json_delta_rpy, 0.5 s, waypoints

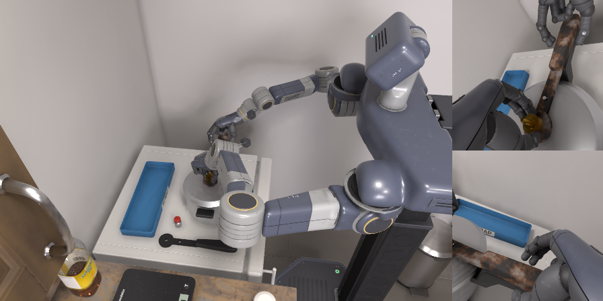R 501 -229 1005, 17 35 -92, 98 -4 17, 44, tips 15 17 124, 24 76 126, 6 77 125, -10 40 66, -21 39 60. L 509 -49 1015, 0 0 -100, -72 70 0, 21, tips 14 -28 124, 24 -65 125, 6 -64 125, -10 -41 57, -22 -41 51. Base. Camera 312 736 1894, 13 -72 -68, -99 -15 -2

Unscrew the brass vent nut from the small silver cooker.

{"right": {"position": {"x": -0.1, "y": 0.0, "z": -0.1}, "thumb": {"thumb_x": 0.0, "thumb_y": -0.6, "thumb_z": -0.6}, "index": {"index_x": -0.1, "index_y": -0.1, "index_z": -0.4}, "middle": {"middle_x": -0.1, "middle_y": 0.4, "middle_z": -0.2}, "ring": {"ring_x": -0.1, "ring_y": -0.1, "ring_z": 0.1}, "little": {"little_x": 0.2, "little_y": 0.1, "little_z": -0.5}}, "left": {"position": {"x": -0.4, "y": -1.6, "z": 0.5}, "rotation": {"roll": -0.1, "pitch": 0.1, "yaw": 49.1}, "grip": 0.06, "thumb": {"thumb_x": 2.9, "thumb_y": -18.0, "thumb_z": -5.0}, "index": {"index_x": -1.5, "index_y": 10.0, "index_z": -2.7}, "middle": {"middle_x": -0.6, "middle_y": 7.6, "middle_z": -3.7}, "ring": {"ring_x": -1.0, "ring_y": -0.8, "ring_z": -0.9}, "little": {"little_x": 0.3, "little_y": -0.1, "little_z": -0.2}}, "base": {"forward": 0.1, "left": -0.1, "turn_left": 0.0}}
